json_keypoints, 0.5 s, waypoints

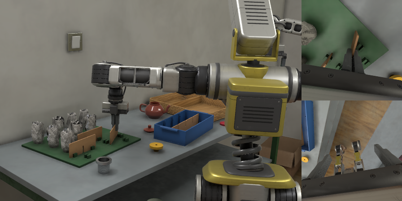R 384 -125 339, 0 0 -100, 0 -100 0, 110. L 354 521 56, 0 0 -100, -4 -100 0, 3. Base. Camera -1279 243 619, 96 7 -25, 8 -100 4
{"right": {"points": [383.7, -124.9, 458.9, 383.7, -59.9, 338.9, 383.7, -189.9, 338.9]}, "left": {"points": [354.0, 521.4, 175.8, 353.7, 509.4, 55.9, 354.7, 532.4, 55.8]}, "base": [0.0, 0.0, 0.000]}

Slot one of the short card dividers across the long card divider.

{"left": {"points": [369.5, 499.3, 256.7, 369.7, 489.5, 136.7, 369.0, 509.6, 136.7]}}
